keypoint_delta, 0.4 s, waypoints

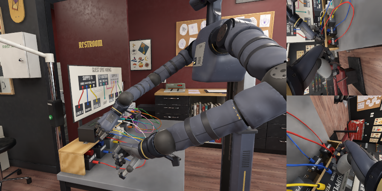R -210 312 700, -54 79 31, -27 19 -95, 1, tips 18 35 107, 19 57 108, 6 45 63, -10 43 56, -22 42 51. L -103 343 482, -70 68 -22, 36 7 -93, 7, tips 18 -31 106, 18 -63 108, 6 -43 74, -10 -40 66, -22 -39 59. Base. Camera 435, 0 16 99, 100 3 0

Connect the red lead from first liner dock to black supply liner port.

R488505494505489521507493531t502524483i505478483m500500500r500500500l500500500 L499500500499501504502501496t500500500i500500500m500500500r500500500l500500500 B500500500
